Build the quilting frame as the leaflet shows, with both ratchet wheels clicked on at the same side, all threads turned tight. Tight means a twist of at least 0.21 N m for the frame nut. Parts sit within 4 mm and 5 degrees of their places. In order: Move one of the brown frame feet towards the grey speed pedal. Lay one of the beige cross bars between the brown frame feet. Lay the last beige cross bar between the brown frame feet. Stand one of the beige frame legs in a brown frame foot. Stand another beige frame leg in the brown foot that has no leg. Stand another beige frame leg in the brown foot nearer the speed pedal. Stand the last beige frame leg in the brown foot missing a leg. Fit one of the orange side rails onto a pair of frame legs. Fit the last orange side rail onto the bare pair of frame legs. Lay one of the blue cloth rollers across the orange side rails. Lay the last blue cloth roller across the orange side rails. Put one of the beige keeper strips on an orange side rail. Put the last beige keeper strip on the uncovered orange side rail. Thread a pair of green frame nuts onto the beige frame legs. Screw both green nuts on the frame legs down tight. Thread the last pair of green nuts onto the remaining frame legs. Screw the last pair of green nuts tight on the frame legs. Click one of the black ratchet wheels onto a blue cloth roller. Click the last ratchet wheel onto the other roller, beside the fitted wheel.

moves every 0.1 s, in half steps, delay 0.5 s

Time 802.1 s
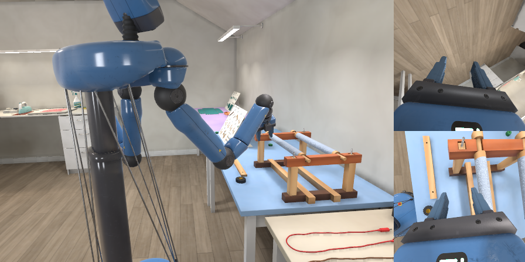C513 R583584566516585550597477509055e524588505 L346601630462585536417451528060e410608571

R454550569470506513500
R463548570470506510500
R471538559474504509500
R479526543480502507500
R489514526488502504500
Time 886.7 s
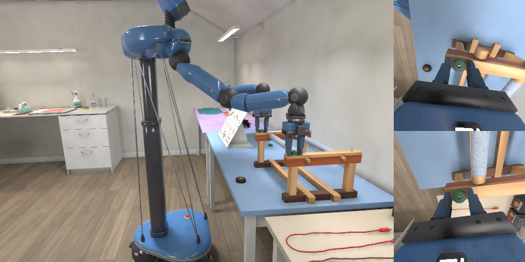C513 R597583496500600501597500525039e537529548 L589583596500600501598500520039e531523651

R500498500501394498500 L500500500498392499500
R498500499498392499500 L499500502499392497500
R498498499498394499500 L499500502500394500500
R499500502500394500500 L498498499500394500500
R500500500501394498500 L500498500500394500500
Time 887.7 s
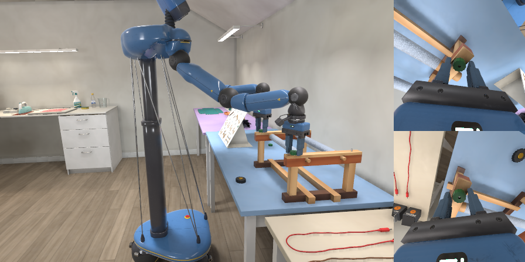C513 R597583496500600501434499575039e537529548 L589583596500600501437499578039e531523651

R498500499498402499485 L500498500500402500485
R500500500498442499500 L500500500500442500500
R500498500500492500500 L500500500500492500500
R500498500500546500500 L500500500500546500500
R500500500500586500500 L500498500500586500500
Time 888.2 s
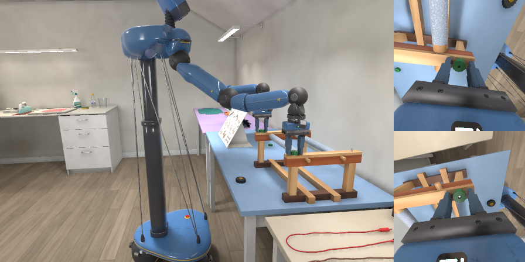C513 R597583497500600501402500483039e537529548 L589583596500600501401500487039e531523651

R499500502502602501500 L500498500500602500500
R499500502502604501500 L500498500500604500500
R500500500499606502500 L500498500500604500500
R499500502499606502500 L499498502500604500500
R499500502502606501500 L499498502499604502500
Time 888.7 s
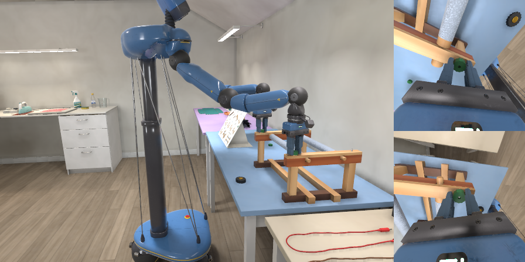C513 R597583496500600500404500472029e537529548 L589583596500600501403500476029e531523651

R499500502502606501500 L500498500501604503500
R499500502501606503500 L500498500502604501500
R499500502501604503500 L499498502500606500500
R499500502502604501500 L499498502500606500500
R499500502502598501500 L499498502502598501500
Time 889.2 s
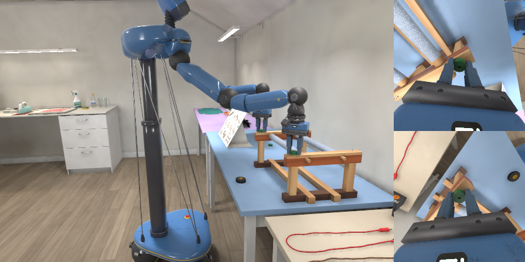C513 R597583496500600500425500566029e536530548 L589583596500600500427500568029e530524651

R499500502502562501500 L500498500502560501500
hold
hold
hold
R500500500502546501500 L499498502502544501500
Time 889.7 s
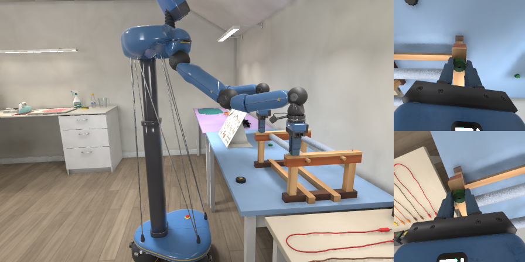C513 R597583496500600500515500599029e536530548 L589583596500600500518500598029e530524651

R500500500502590501500 L499498502502590501500
R499500502502604501500 L499498502502604501500
R499500502503604499500 L499498502502604501500
R500500500503606499500 L499498502502604501500
R500500500502606501500 L500498500500604500500
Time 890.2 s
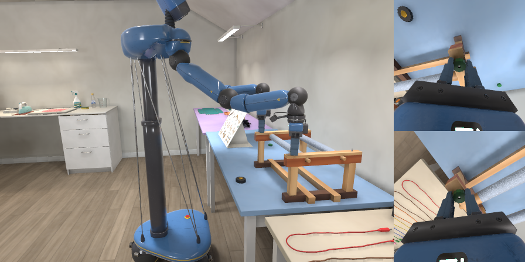C513 R597583496500600500537500593029e536530548 L589583596500600500539500592029e531523651

R500500500500606500500 L500498500500604500500
R500500500500606500500 L500498500500604500500
R500500500500606500500 L500498500500606500500
R500500500500606500500 L500498500500606500500
R500500500502606501500 L500498500500604500500
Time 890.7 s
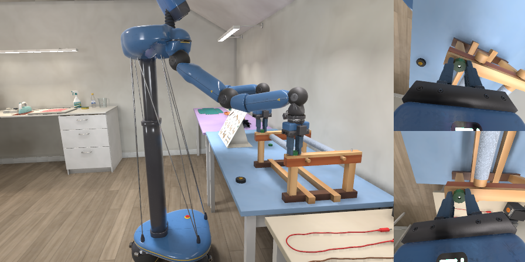C513 R597583496500600501598500520029e537529548 L589583596500600500598500519029e531523651

R500500500502598501500 L500498500500598500500
R500500500500562500500 L500498500500562500500
R500500500499524502500 L500500500500524500500
R500500500
hold
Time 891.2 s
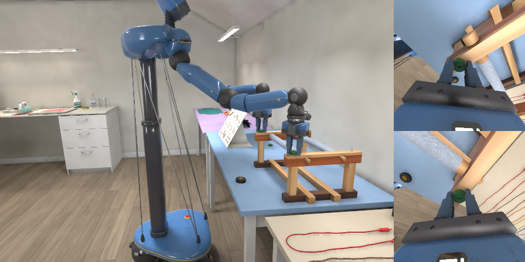C513 R597583496500600501569500428029e537529548 L589583596500600500569500428029e531524651

R500500500500504500504 L500500500500506500504
R500500500500522500500 L500500500502526501500
R500500500500538500500 L500500500502544501500
R500500500500528500500 L498500499500534500500
hold
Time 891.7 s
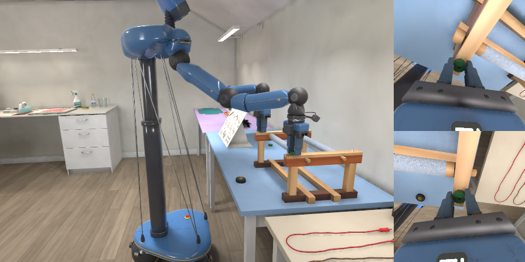C513 R597583496500600501538501408029e537529548 L589583596500600500538500408029e531524651

hold
R500500500500502500500 L500500500500502500500
hold
hold
R500500500500524500500 L500500500500522500500
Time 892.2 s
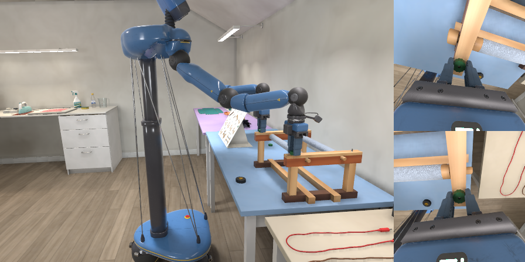C513 R597583496500600501520501402029e537529548 L589583596500600501516501401029e531523651

R500500500500544500500 L500500500500540500500
R498500499500532500500 L500500500500530500500
hold
L497500501500504500500
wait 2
L497500501500502500512
